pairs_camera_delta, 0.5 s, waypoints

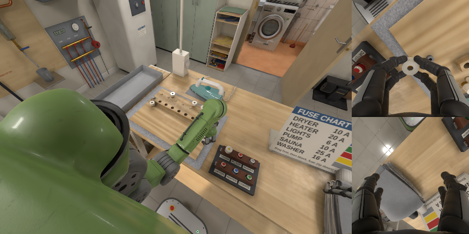R 592 322 463, 0 60 80, -29 -76 57, 126, tips 18 -74 147, 18 74 147, -18 74 147, -18 -74 147. L 159 118 761, 0 60 80, -36 -74 56, 12, tips 19 14 146, 18 -14 145, -18 -15 146, -18 14 145. Base. Head 37 53. Camera 770, 0 -60 -80

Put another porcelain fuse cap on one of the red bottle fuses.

R: position x=+0 y=+0 z=+0 ring ring_x=+0 ring_y=+0 ring_z=+0 | L: position x=+73 y=+13 z=-37 rotation rx=-0.4 ry=-28.1 rz=-37.2 grip=-12 thumb thumb_x=+0 thumb_y=-12 thumb_z=-5 index index_x=+0 index_y=+15 index_z=-6 middle middle_x=+0 middle_y=+16 middle_z=-7 ring ring_x=+0 ring_y=-15 ring_z=-7 | base forward=+0 left=+0 turn_left=+0.0 | head pan=-0.1 tilt=+0.0
